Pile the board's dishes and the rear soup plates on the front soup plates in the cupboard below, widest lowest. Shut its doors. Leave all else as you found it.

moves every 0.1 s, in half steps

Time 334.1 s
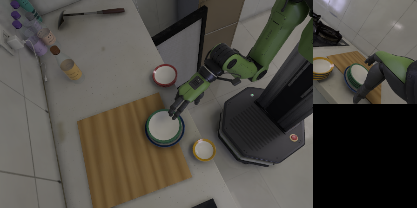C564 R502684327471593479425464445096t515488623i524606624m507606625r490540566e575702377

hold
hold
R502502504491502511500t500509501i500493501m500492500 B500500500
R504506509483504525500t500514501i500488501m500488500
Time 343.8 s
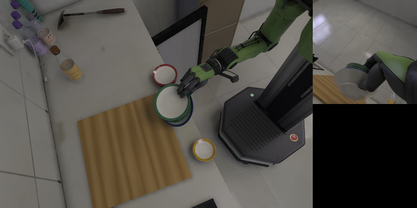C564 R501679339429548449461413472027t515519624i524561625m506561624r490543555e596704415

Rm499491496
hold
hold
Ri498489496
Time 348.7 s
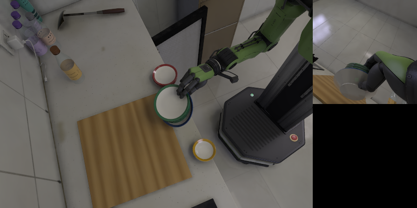C564 R501679339429548449461412472027t515519624i523561625m506561624r490543555e595704415

hold
R510494506498496503500
R519492515497492505500
R524490523497486505500
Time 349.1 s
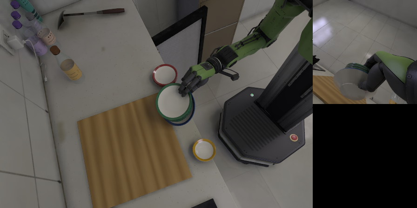C564 R502679340430548446462412471027t515519624i523561625m507561624r490543555e595703420

R525490521497484505500
R520494518495482504500
R516498516496480502500
R514500515498476503500
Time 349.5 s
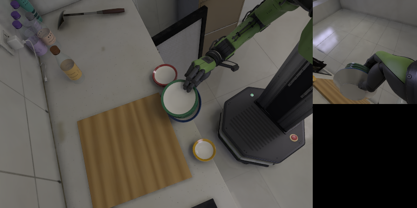C564 R507678345439546435468411467027t515519624i523561625m507561624r490543555e590696437

R514500515498474503500t502529492
R514500515498472503500
R514500515498472503500
R514502515498470503500
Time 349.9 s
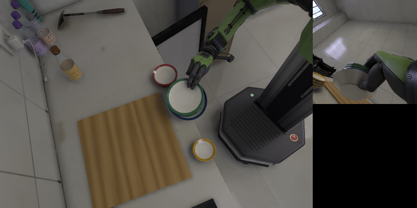C564 R510679348453545424477411461027t515519624i523561625m507561624r490543555e580685452

R515504518497470501500
R519508523497468501500
R525512528496466502500
R535524539498466503500
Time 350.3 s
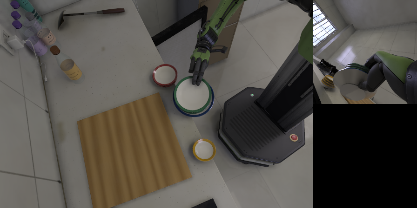C564 R515683354473545415487411457027t514519624i523561625m507561624r490543555e572673462

R546536549499466502500
R554544559499470502500t503528492
R559548562497476501500
R556542555497482501500
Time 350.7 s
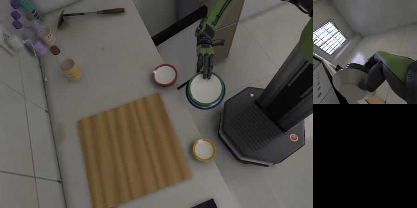C564 R525692364489546412495411455027t514519624i523561625m507561624r490543555e572664468

R546532545497488501500i499490496
R529518526t503529492
R511506509
hold
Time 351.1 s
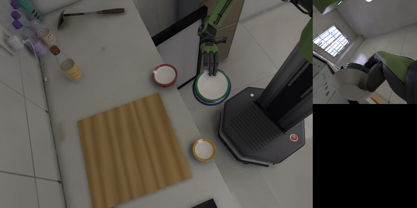C564 R531697371493546411497411454027t514519624i524561625m507561624r490543555e574661470

hold
Rt504529492
R503498499
R503504499e500510500
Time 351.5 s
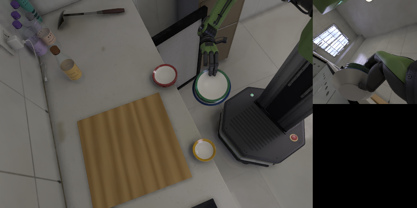C564 R531697371493546411497411454027t515519624i524561625m507561624r490543555e574661470

R501516498e500520500
R500528500e498534499
R500538500e501540498
R501546498e503546499
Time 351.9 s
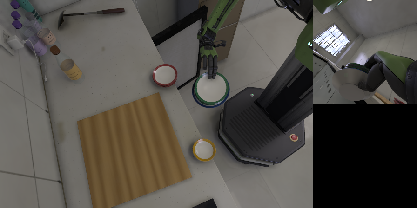C564 R531705371493546411497411454027t515519624i524561625m507561624r490543555e574667470

R501554498e507550500
R501552498497498501500e505548499
R502546497e503546499
R500546496e503548499
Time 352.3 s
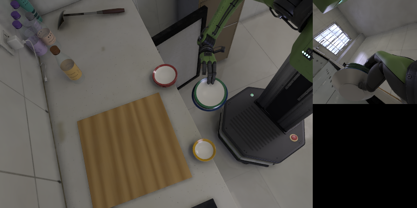C564 R532714371492546412497411454027t515519624i524561625m507561624r490543555e575677470

R500546496e503548499
R499544497e503548499
R500546496e503548499
R500546496e503548499
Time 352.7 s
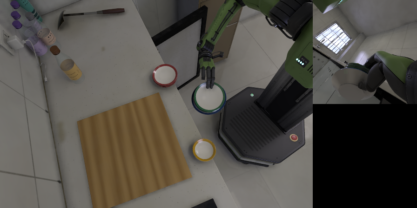C564 R531725371492547412497412454027t515519624i524561625m507561624r490543555e575687470

R500546496e504548498
R499546497e504548498
R499546497e503548499
R500546496e503548499
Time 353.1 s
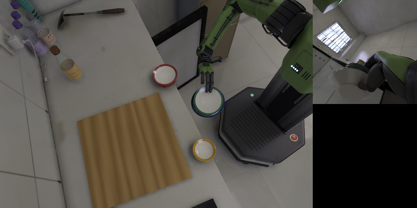C564 R531735371493546412497411454027t515519624i524561625m507561624r490543555e575697470

R500546496e503548499
R502544497e503548499
R501538498t504529492e501546498
R499528497e497540498
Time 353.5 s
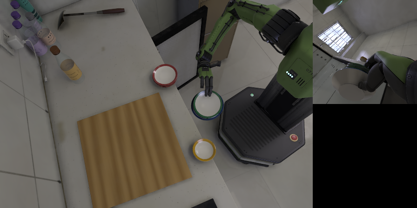C564 R531744371493546411497411454027t515519624i524561625m507561624r490543555e574707470

R499516497e499526497
Re503510499
hold
hold
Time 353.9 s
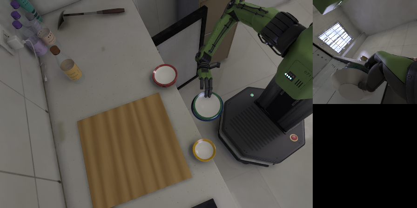C564 R531746371494546411498411454027t515519624i524561625m507561624r490543555e574710470

Rt503529492
hold
hold
B503500491
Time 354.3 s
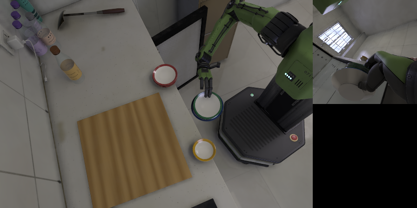C564 R531746371494546411498411454027t515519624i524561625m507561624r490543555e574710470

B508500475
B514499457
B517499446
R502498501 B518499443
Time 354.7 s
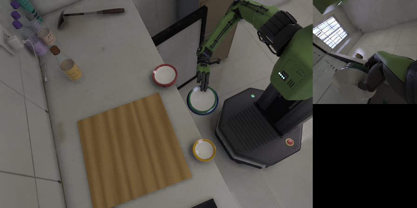C564 R527746381482546413492411455027t515519624i524561625m507561624r490543555e581710473

R502498501 B516499451
B512500466
B505500485
R501494498
